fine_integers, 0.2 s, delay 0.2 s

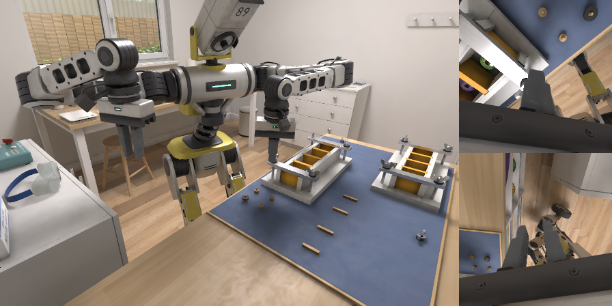R 330 -350 201, 0 0 -100, -78 -62 0, 22. L 366 34 109, 0 0 -100, -62 -79 0, 0. Base. Camera 904 -432 452, -78 46 -42, 50 86 1
33022,-34980,20105,-28295,13629,6,2171,36614,3396,10915,-29691,10260,55,0,0,0,0

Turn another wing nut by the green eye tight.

33005,-34994,20104,-28289,13626,8,2171,32716,4428,11014,-30030,9146,22,0,-3,-6,2
